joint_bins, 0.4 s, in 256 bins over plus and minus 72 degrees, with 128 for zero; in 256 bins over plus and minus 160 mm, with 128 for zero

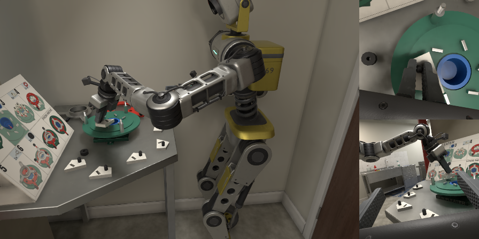R joints -46 -3 13 135 -66 64 -101, 256 -111 138, 60 76 24, 78 -63 5, 110. L joints 71 31 -71 90 -119 74 27, 566 93 104, 40 -21 -89, -48 -88 -1, 10. Torso joints 440. Base. Camera 281 953 514, -3 -90 -44, -100 3 -1

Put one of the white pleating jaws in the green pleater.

128 128 128 128 128 128 128 255 127 128 128 127 128 127 128 0 128 128 128 128
